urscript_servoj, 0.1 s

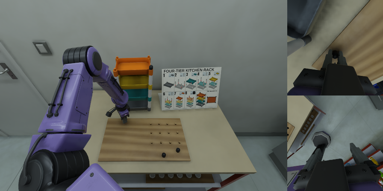R joints 165 -15 -52 100 52 -99 -23, 373 -453 475, 0 0 -100, 0 -100 0, 94. L joints 124 34 -11 96 -15 -27 -29, 434 461 31, 0 0 -100, -37 -93 0, 21. Torso joints 833. Base. Head 38 44. Camera 116 51 734, 57 44 -69, 61 -79 0
servoj([2.8763, -0.2681, -0.9044, 1.7523, 0.9078, -1.7323, -0.3962]) # right
rq_move(0) # right
servoj([2.1599, 0.5901, -0.1888, 1.6776, -0.2585, -0.4699, -0.5141]) # left
rq_move(199) # left
set_torso([0.833])
set_base([0.000, 0.000, 0.0000])
set_head([0.6564, 0.7612])

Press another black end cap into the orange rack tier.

servoj([2.8771, -0.2673, -0.9056, 1.7535, 0.9071, -1.7314, -0.3983]) # right
servoj([2.3248, 0.5614, -0.2555, 1.7601, -0.2390, -0.5454, -0.4925]) # left
rq_move(255) # left
set_head([0.6536, 0.7611])
